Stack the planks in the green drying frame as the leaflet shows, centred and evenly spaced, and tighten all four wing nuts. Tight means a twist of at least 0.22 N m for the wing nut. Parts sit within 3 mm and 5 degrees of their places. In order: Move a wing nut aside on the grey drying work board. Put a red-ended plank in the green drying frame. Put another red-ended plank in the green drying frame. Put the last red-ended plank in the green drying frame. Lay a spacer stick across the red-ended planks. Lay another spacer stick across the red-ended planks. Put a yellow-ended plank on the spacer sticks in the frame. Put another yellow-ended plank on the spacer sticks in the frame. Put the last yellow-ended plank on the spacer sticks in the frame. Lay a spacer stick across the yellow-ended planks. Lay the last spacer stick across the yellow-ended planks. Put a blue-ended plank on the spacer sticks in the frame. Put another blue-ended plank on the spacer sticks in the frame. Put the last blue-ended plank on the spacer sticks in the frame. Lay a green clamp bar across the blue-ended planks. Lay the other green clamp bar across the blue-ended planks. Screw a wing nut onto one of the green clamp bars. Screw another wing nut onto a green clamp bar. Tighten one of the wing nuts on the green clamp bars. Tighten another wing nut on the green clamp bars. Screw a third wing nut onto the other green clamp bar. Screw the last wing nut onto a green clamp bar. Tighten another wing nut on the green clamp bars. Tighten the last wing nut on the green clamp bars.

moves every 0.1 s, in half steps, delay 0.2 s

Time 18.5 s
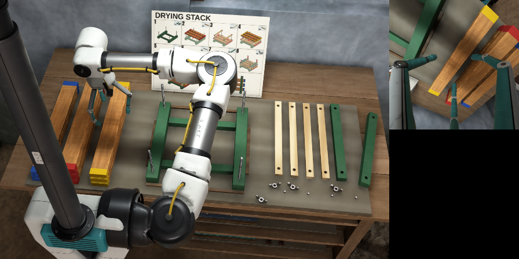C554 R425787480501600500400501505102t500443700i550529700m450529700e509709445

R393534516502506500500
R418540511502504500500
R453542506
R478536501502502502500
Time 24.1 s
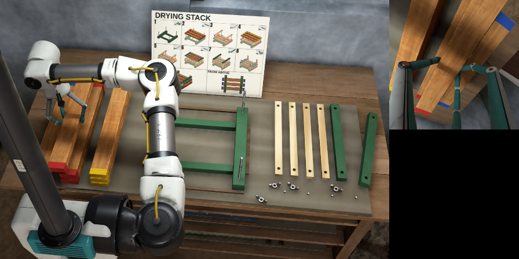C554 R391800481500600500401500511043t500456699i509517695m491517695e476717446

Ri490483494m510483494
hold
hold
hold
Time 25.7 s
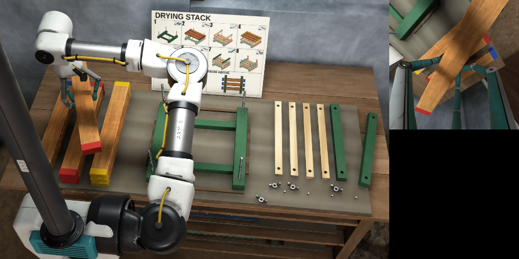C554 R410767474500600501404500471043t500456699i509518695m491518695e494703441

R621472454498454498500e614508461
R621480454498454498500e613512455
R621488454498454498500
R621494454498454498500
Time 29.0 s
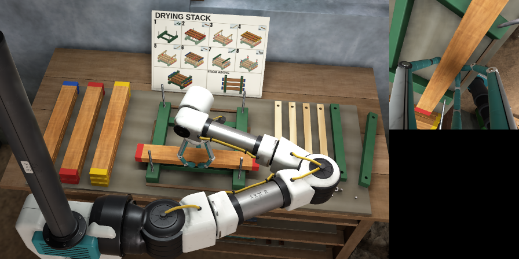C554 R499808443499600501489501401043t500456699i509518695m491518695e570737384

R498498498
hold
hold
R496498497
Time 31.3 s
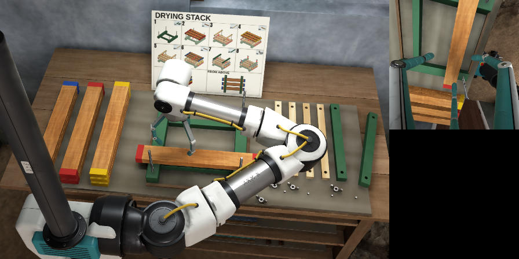C554 R483786450500600502456501410106t500435699i548529699m451529699e562727400

R377482544500546500500t500504500e411474591
R377488542500546500500t500504500e408476583
R375490542500546500500
R375494544500546502500
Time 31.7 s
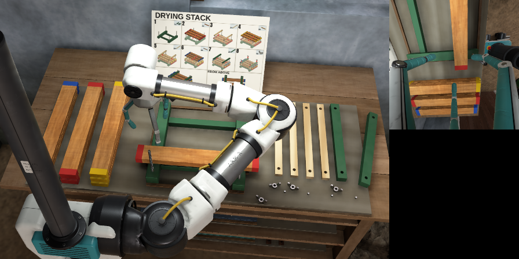C554 R461781458501600501433501426103t500441699i549529699m451529699e546722420

R375498544502546502500
R377504544502546502500
R377508544502546500500e390492550
R377512544502546500500
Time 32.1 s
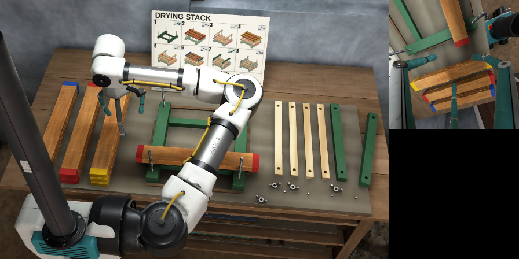C554 R439781466501600500414501448101t500442699i549529699m451529699e527719434

R377516544502546500500
R381526543502546502500
R386538541502546502500
R394552538502546502500e399524519
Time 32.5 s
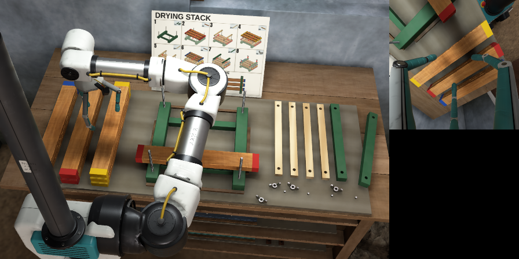C554 R418784475501600500403501475101t500442699i549528699m451529699e505718442

R407566532502544500500
R432572523502534500500
R458572513502524502500
R481558506502514502500
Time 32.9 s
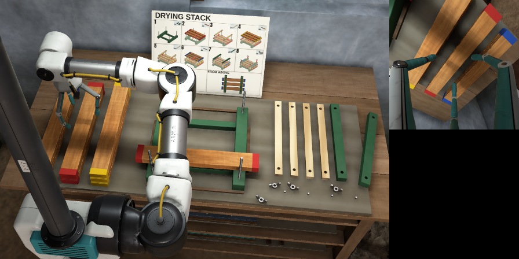C554 R400793481501600499400501502101t500442699i549529699m451529699e486721446

R492544501
R496524497
hold
hold
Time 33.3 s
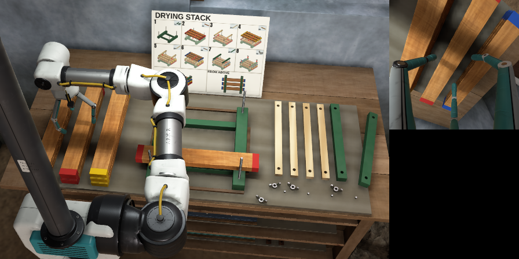C554 R396804483500600499401500511101t500442699i549528699m451529699e481728447

hold
hold
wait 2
R498510500
R498522500
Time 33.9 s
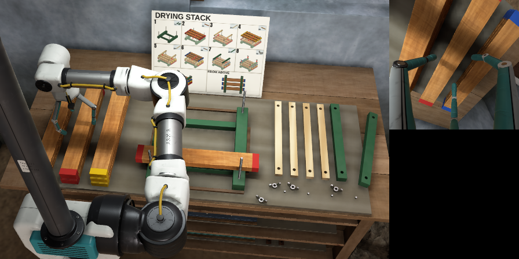C554 R396805483500600500401500511101t500442699i549528699m451529699e481729447

R498534500
R498538498e496516501
R498532498
R498522500
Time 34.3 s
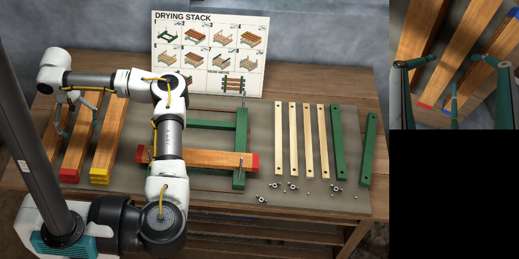C554 R396809483500600500401500511101t500442699i549528699m451529699e481731447

hold
hold
hold
Rt500503500i497498500m502498500
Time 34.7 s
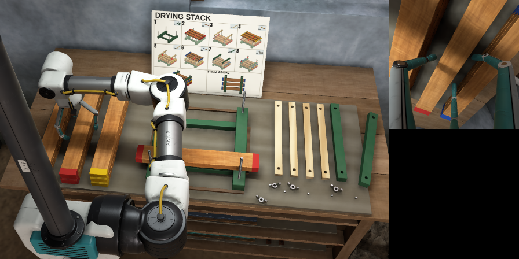C554 R396813483500600500401500511101t500442699i549528699m451529699e481732447

Rt500509500i492496500m507495500
Rt500512500i489494500m511494500
Rt500512500i489494500m511494500
Rt500512500i490494500m511494500
Rt500499500i490494500m510494500
Rt500501500i496497500m505497500
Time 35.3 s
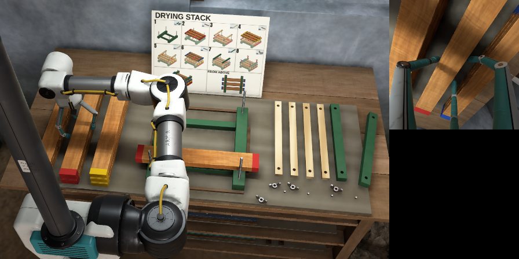C554 R396813483500600500401500511079t500453699i539523699m461523699e481732447

Rt500513498i489492498m511492498
Rt500528494i478485493m522485493
Rt500536491i467478488m532479488
Ri474477490m525478490
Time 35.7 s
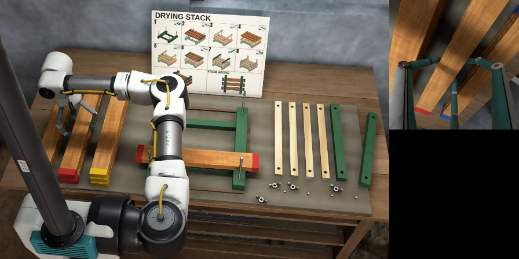C554 R396813483500600500401500511066t500455699i531520699m469519699e481732447

Ri486475493m515476493
Rt500532493i494474495m507475495
Ri495474495m506474495
hold
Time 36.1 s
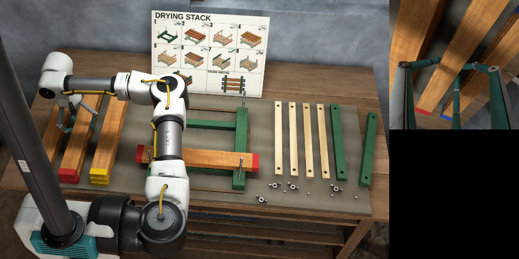C554 R396813483500600500401500511048t500457699i515519696m484519696e481733447

Ri496474495m504474495
R498494498i497474495m503474495
R500482498i499473495m502474495
R500466498t500535492i500474495m500474495
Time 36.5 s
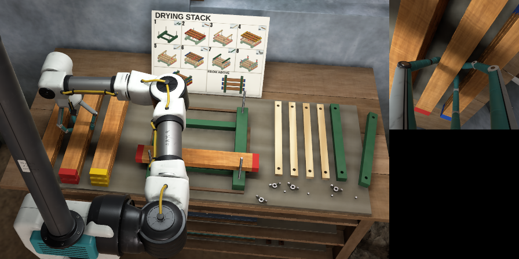C554 R396813483500600500401500511048t500455699i516517696m483517696e481732447

R503438496502492500500i501474496m499474496
R509412495500482500500
R523392493500470498500
R540384489500462498500i502475496m499476496e537444493
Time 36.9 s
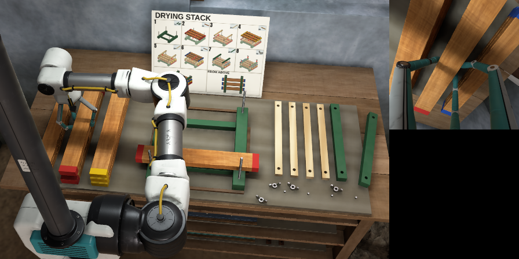C554 R397807483500600500400500508048t500453699i516515696m483514696e481730447

R560388486500458498500e556444489
R579396482500456500500e573448485
R596414478498456500500e587464481
R608430476498456498500e596474476
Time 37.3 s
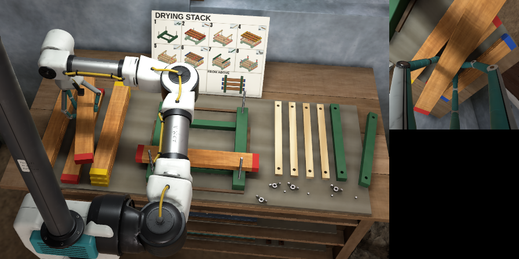C554 R405788482500600501401500485048t500453699i517514697m483514697e488721446

R614446475498456498500e603486471
R620458476500456498500e607496466
R623470474500456498500e608500460
R625478472500456498500e607504454
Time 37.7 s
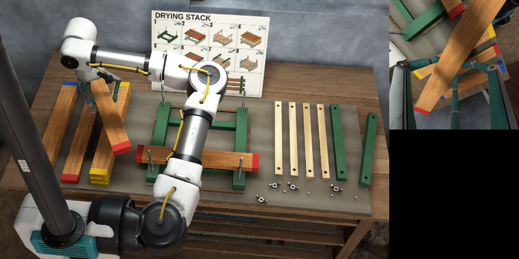C554 R424776478500600500409500459048t500453699i517514697m483514697e506715442

R625486472498456498500e608514448
R627492473498458498500e604520443
R626500475498458498500e601520437
R625504474500456498500e598520430
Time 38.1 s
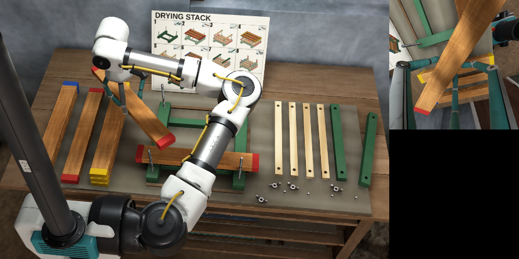C554 R447773473499600501423500436048t500453699i517514697m483514697e526716434

R623510472500456498500
R623518472500456498500
R621528474500456498500
R616540475500456498500
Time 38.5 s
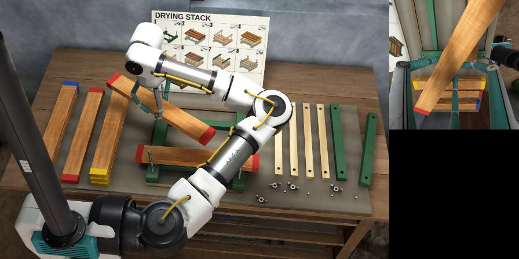C554 R470775469499600501443500418048t500453699i517514697m483514697e543720422

R608556476500456498500
R596572478500458498500e557540423
R575584482500460498500e545538433
R552586487500464498500e533538448
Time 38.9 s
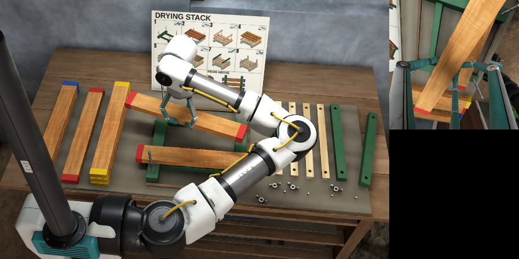C554 R491784465499600500467500406048t500453699i517514697m483514697e557727407

R532580490500472498500e521536464
R515568494500482498500e511530479
R504552497e506522489
R498534498
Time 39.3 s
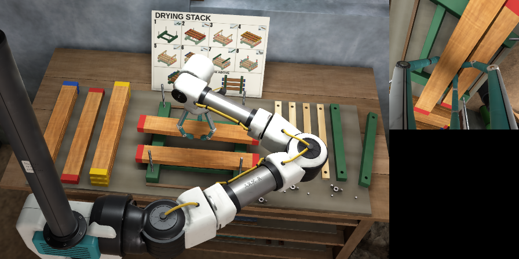C554 R500799463500600500487500401048t500453699i517514697m483514697e564734398

R498516498
hold
R498496498502500500500
hold
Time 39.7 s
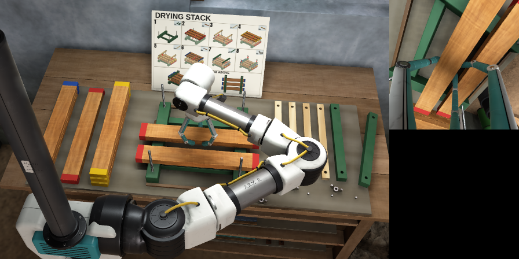C554 R501806463500600500489500401048t500453699i517514697m483514697e564737397

hold
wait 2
R498500498
R498508498i502476496m497476496
R498512498
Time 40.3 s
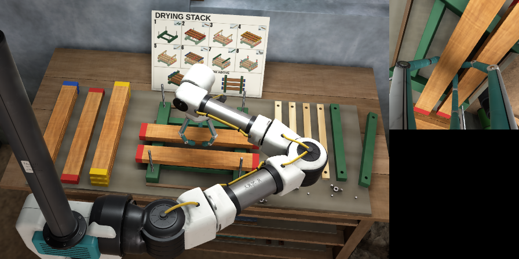C554 R501806463500600500489500401048t500453699i517514697m483514697e564737396

R498512498
R498506498502498500500
R498504498
hold
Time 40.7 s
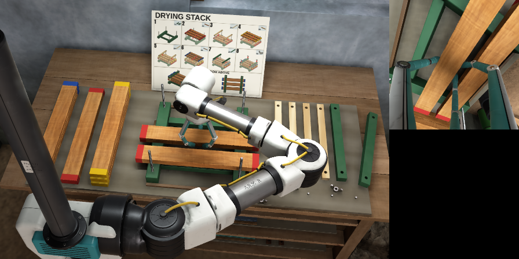C554 R501809463500600500489500401048t500453699i517514697m483514697e564738396

hold
Rt500529495i498487498m502488498
Rt500510499i500494500m500494500
R498498498t500499500i501500500m499500500
R496494497t500498500i502500500m498500500
R498484498t500498500i503500500m497500500
R494470499500502500500t500499500i503500500m497500500
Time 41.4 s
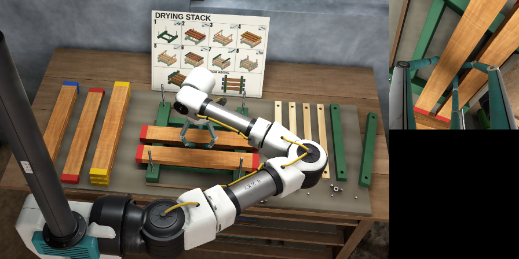C554 R501809463500600501490501400049t500451699i516515697m483515697e564739396

R473456503500514500500t500495500i508503501m492503501
R446448509500528500500t500489501i522509502m478510502
R413456515498542500500t500485501i528512502m470514502
R386470519498550500500t500490500i522510501m478510501e444486583
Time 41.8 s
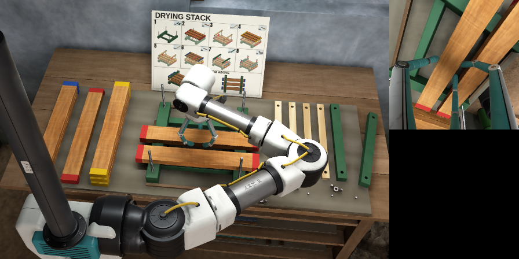C554 R500805463500600501488501401057t500448699i521516697m479516697e564737397

R370482521500554500500t500497499m490504500
R366488520500554500500t500502500
R366490520500556500500t500504500
R366492520500556500500t500504500
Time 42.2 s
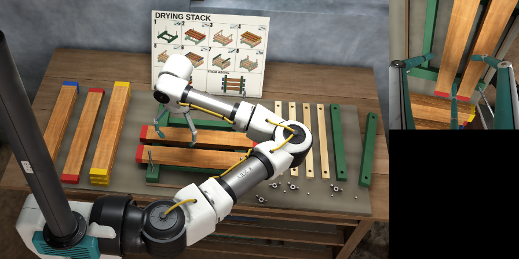C554 R482799466500600500461500408106t500434699i548529699m451529699e555735411

R366494522500556500500t500504500e409496579
R366496520502556500500t500504500e401494574
R366498520502556500500e398494567
R364500520502556500500t500502500e395498561
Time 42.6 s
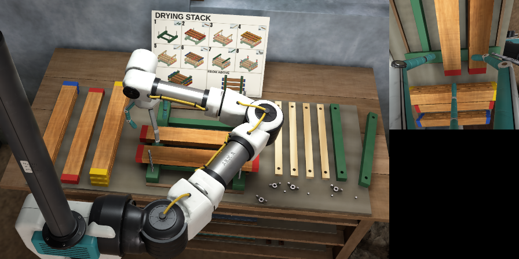C554 R459798470500600500432500427104t500439699i549529699m450529699e538734427

R366500520502556502500
R366504522502556502500
R368506521502556502500
R368512521500556500500
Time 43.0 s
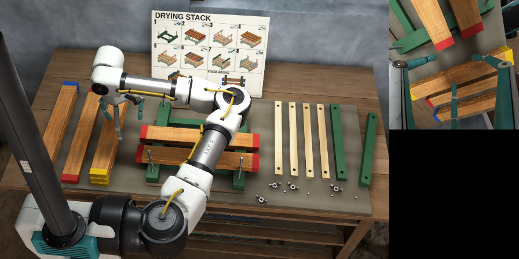C554 R435799474501600500411501454102t500442699i549529699m450529699e519733439

R370516521500554500500
R376524520502552500500e384508519
R397534515502544500500
R422542510502534502500
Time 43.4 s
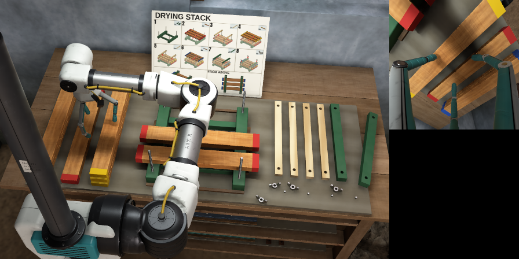C554 R412801479501600499401501487102t500442699i549529699m450529699e497735446

R455544506502520502500
R479536503
R494520499
hold
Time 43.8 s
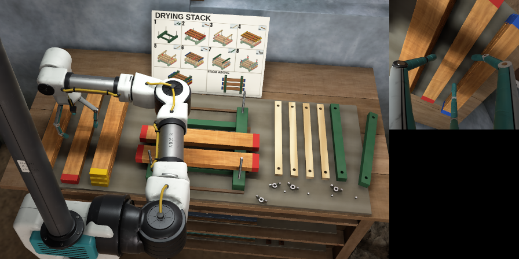C554 R397808481501600499400501510102t500442699i549529699m450529699e482738447

hold
hold
hold
hold
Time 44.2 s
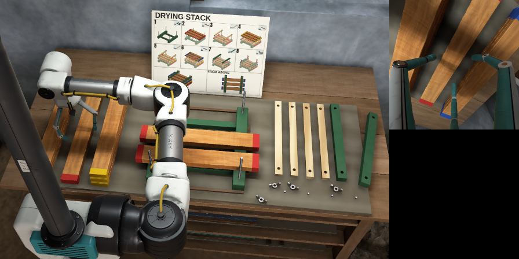C554 R396811481500600500401500511102t500442699i549529699m450529699e482739447

hold
R498512500
R498524500
R498536500
R496536499
R496532499
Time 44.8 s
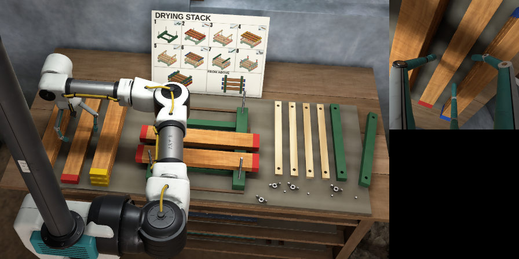C554 R396813481500600500401500511102t500442699i549529699m450529699e482740447

R496522499
R498512500
hold
hold
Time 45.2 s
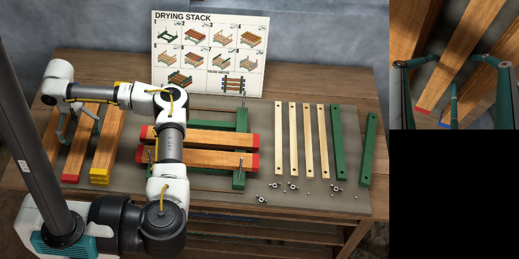C554 R396819482500600500401500511102t500442699i549529699m450529699e481744447

hold
Rt500503500i497498500m503498500
Rt500509500i492495500m508496500
Rt500513500i489493500m511494500
Rt500512500i489493500m511494500
Rt500512500i490494500m510494500
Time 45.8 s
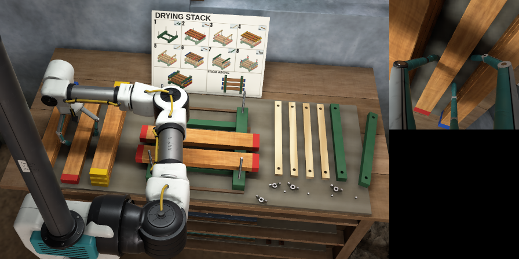C554 R396819482500600500401500511094t500446699i546527699m454527699e481744447

Rt500499500i490494500m510494500
Rt500501500i500499500m500499500
Rt500513498i489491498m511492498
Rt500528494i477484493m523485493
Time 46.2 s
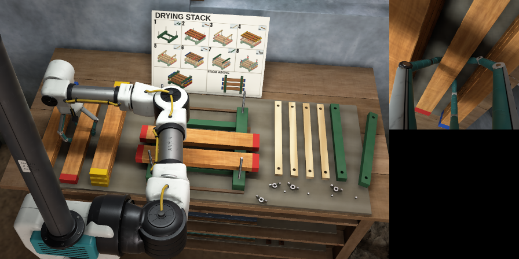C554 R396819482500600500401500511069t500456700i534521699m466520699e481744447

Rt500535491i466478488m534478488
Rt500535492i474477490m526478490
Rt500537491i482474492m518474492
R498496498t500536492i490473494m510473494
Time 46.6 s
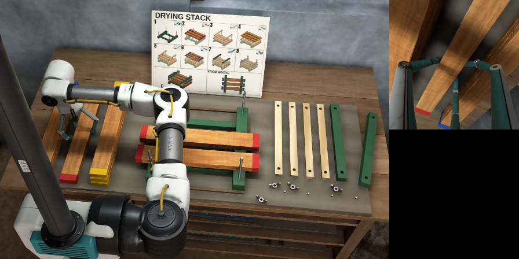C554 R396819482500600500401500511052t500457699i519519697m481519697e481744447

Ri491472494m509472494
Ri492471493m508472493
Ri493471493m508472493
Ri494471493m506472493
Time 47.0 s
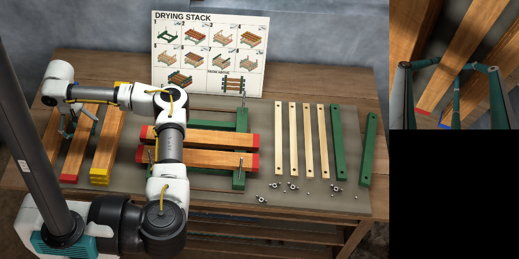C554 R396819482500600500401500511047t500457699i515518696m484518697e481744447

Ri496471494m505472494
Rt500538491i497471494m504471494
R500496498i498471494m503471494
Ri499471494m501471494
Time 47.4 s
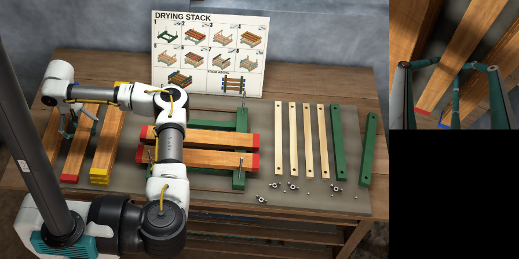C554 R396819482500600500401500511047t500455699i516516696m484516697e481744447

hold
hold
hold
R498482498
R498464498500498500500
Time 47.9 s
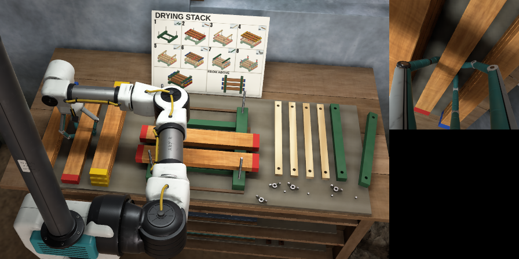C554 R396819482500600500401500511047t500454699i516515696m484515697e482744447

R500434498500492500500e501462504
R504410499500482498500e506448503
R512386498500470498500e512438502
R524376499500462498500e520436499
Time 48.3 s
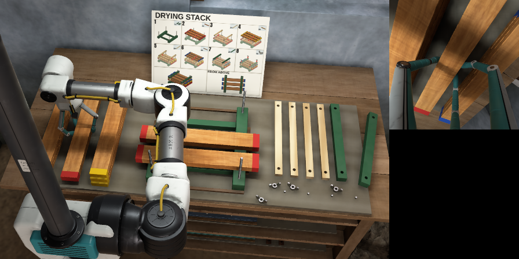C554 R396813482500600500400500508047t500453699i516515696m484515697e482742447

R538374499500456500500e535436497
R555378499500454500500e545438494
R571388497500454498500
R585398499500454498500
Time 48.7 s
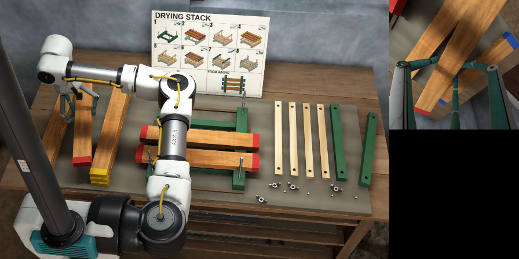C554 R402792482500600500401500484047t500453699i516515696m484515697e486730447

R597414499500454498500e580438478
R609428500498454500500e588444473
R617444500498454498500e595462468
R621458498498454498500e598470463
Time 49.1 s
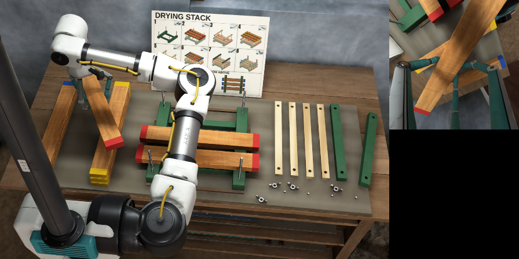C554 R417775482500600501410500457047t500453699i516515696m484514697e498721445

R625470499500454498500e599472457
R627478499500456498500e597484454
R627486499500456500500e597506452
R629496499500454498500e591516452
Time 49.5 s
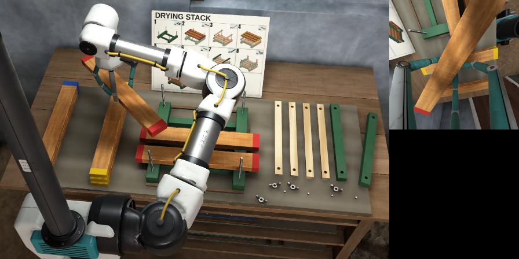C554 R439769482500600500425500434047t500453699i516515696m484514697e516714438

R629502501500454498500e588520449
R627508499500454498500e584526447
R625518499500454498500e578530446
R623526500500454498500t500541490i499473495m501473495
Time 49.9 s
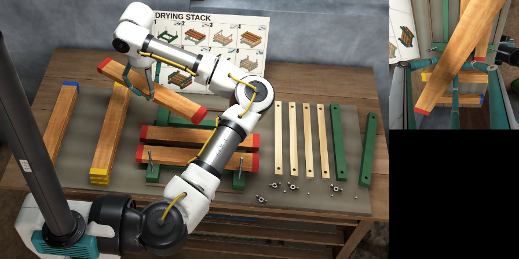C554 R463769482499600500447500415047t500453699i516515696m484514697e533715429

R619538500500454498500
R611554499500456498500
R601572499500462498500
R587586498500470498500
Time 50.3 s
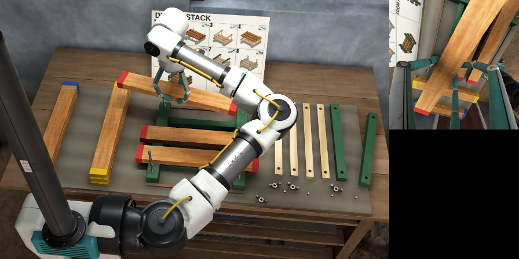C554 R485775483499600500472500404047t500453699i516515697m484514697e546721419

R565594497500482498500e538544459
R545594498e526540469
R524586499e517536478
R512570500e512532483
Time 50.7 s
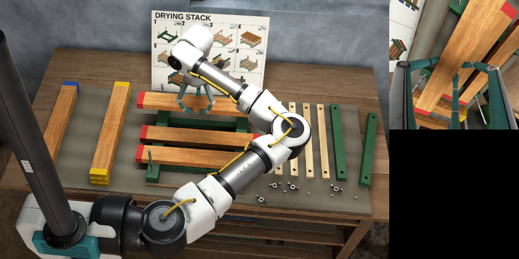C554 R500791483500600499489499401047t500453699i517514697m484514697e555730411

R504552497e505524493
R500534498
R496516497
R496504497502500500500
